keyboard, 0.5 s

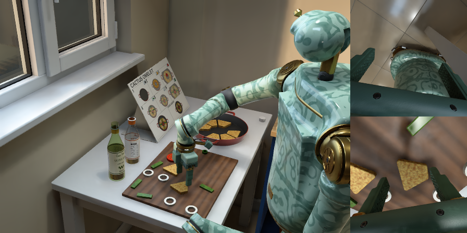R 65 835 1129, 0 100 0, 40 0 -91, 70. L 92 953 764, 0 100 0, 4 0 100, 110. Base. Camera 1662, 2 46 89, 100 -4 0

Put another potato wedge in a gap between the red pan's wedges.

R> a6 f14 s11 e1
